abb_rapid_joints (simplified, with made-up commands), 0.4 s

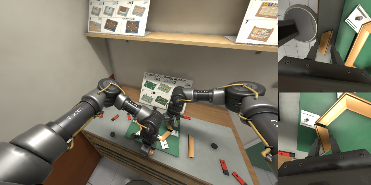R joints 87 20 -113 90 -66 -2 -35, 526 -169 61, 0 0 -100, -27 96 0, 30. L joints 84 -8 -114 106 -70 -12 93, 348 -18 48, 0 1 -100, 93 -36 0, 39. Torso joints 845. Base. Camera 134 8 690, 76 8 -65, 10 -99 0
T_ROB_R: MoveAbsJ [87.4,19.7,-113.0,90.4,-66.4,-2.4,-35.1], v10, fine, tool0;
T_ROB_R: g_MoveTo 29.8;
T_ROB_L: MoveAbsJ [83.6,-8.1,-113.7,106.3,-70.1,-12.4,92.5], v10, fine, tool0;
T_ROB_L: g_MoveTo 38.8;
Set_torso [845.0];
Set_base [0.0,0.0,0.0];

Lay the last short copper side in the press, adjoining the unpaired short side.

T_ROB_R: MoveAbsJ [87.0,19.6,-113.2,90.0,-65.9,-2.8,-35.5], v20, fine, tool0;
T_ROB_R: g_MoveTo 0.4;
T_ROB_L: MoveAbsJ [83.7,-8.1,-113.7,106.3,-70.1,-12.3,92.5], v10, fine, tool0;
